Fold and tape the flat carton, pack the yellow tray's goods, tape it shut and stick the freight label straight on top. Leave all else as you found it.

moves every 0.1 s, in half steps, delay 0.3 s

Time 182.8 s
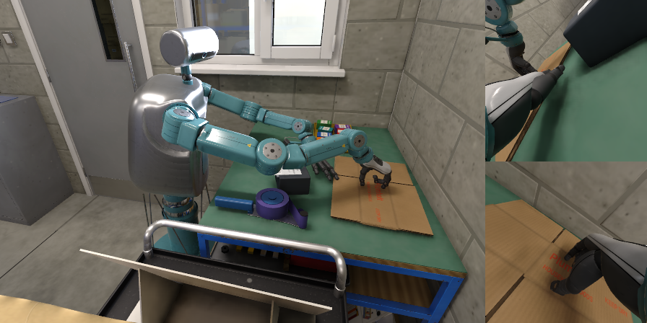C529 R612639451505598517595500470037t515511624i515582625m506543574e516597430 L571653488509598482459520589032t556396575i527357597m504342596e506607566

R499512498t501512500i501490499m500500497 L500488500m501507509
Rt501516500i501486499 L492480502m501509510
R499514498i501491499m500500497 L480478506504498503500m501508509
R502514499t500504500i499507500m501500500 L471488510503496501500m501505505
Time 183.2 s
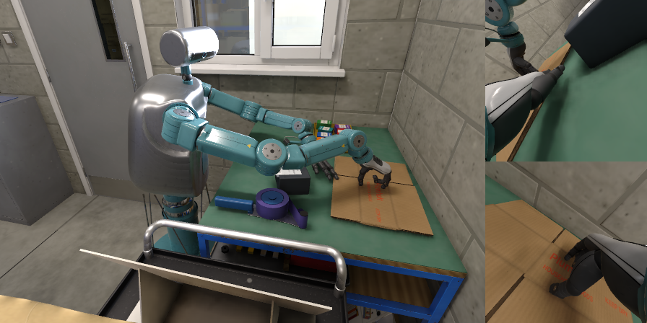C529 R612639451506598517595500470039t515508624i515580625m506544574e516597430 L571652488509598482459520589031t556396575i527357597m504344599e506607566

Rt500499500i499512501m500500502 L469502509501494502500m501503503
Rm500500503 L479518506m500497497
L492528502500498500500m500495494
Rt499499500 L504526498m499495494
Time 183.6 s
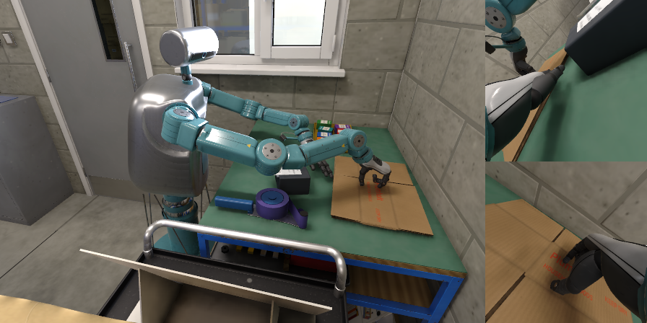C529 R612639451505598517595501470031t515513624i516575625m506543571e516597430 L566648489509598484457518588027t556396575i527357597m505353608e506607571

L512514494m500497496
L517506494
Rt499500501 L516502496
L512500496
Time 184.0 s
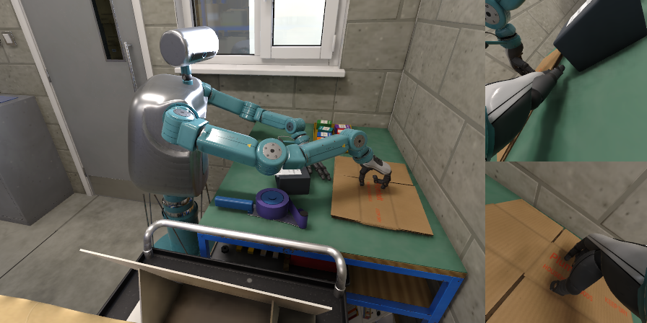C529 R612639451505598517595501470036t516512624i515581626m506544574e516597430 L565653490509598484455518588029t556396575i527357597m504348603e505610573

hold
L504496498m499499500
L504492498m498499500
Rt499500500 L504486498m498500501
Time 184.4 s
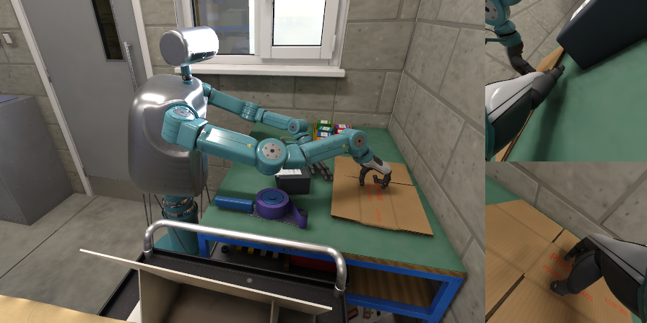C529 R612639451505598517595500470036t515512625i515582626m506544574e516597430 L568653489509598484455518588029t556396575i527357597m506347602e505609570

L504484498m498500500
L504480500m498499499
L506476499m498497496
L508472498
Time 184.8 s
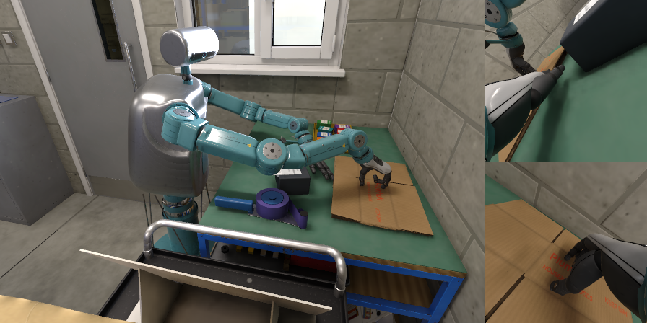C529 R612639451505598517595501470036t515512625i515582626m506544574e516597430 L568651489509598485455518588029t556396575i527357597m505348604e505608570

L510472497
L512472496m499497496
L513472495
L518474495m498494492
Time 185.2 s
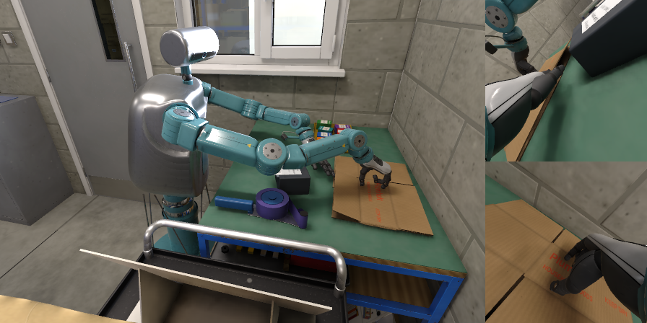C529 R612639451505598517595500470036t515512625i515582626m506544574e516597430 L569646488508599485455517588028t556396575i527357597m505350607e507606569

L520478494m498492490
Rt498500499 L519492493m497491489e504484487
L517508494m496491487e503488487
L512526496m496490487e501498493
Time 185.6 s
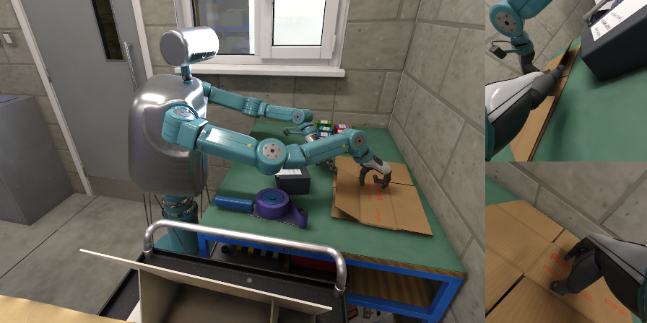C529 R612639451505598517595500470036t516512625i515582626m506544574e516597430 L571641488508599485456517588026t556396575i527357597m506354611e508602567

L504536500m496492488e497508499
L499544503m495494489e496516502
Rt499497501 L499546503m495495491e494520496
Rt499496501i501497500 L498544501m495496493e495518496
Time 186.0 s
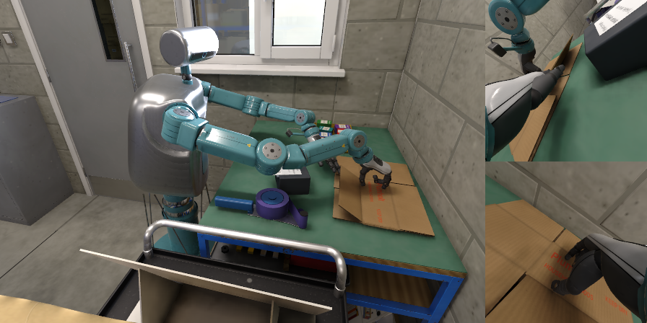C529 R613639451506598517595500470034t515514623i515584625m506544574e516597430 L573643487509598485456518588029t556396575i527357597m506348603e508600564

L498534501m496496495e496512497
Rt499495501 L498524501e497506499
Ri499500500
Rt500494501 Lm499499500
